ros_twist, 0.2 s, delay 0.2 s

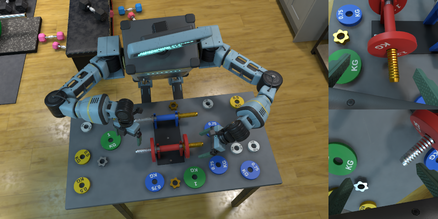R 444 -200 952, 20 -7 -98, 57 82 6, 110. L 521 141 949, -8 -66 -74, -97 21 -9, 110. Base. Camera 983 -60 2151, -49 3 -87, 12 99 -2

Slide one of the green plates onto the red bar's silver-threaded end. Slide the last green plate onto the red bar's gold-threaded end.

right_twist: {linear: {x: -0.058, y: -0.094, z: -0.043}, angular: {x: 0.12, y: 0.19, z: -0.58}}
right_gripper: {position: 0.110}
left_twist: {linear: {x: 0.094, y: -0.064, z: -0.031}, angular: {x: 0.68, y: -0.13, z: -0.11}}
left_gripper: {position: 0.110}
cmd_vel: {linear: {x: 0.000, y: 0.000}, angular: {z: 0.00}}
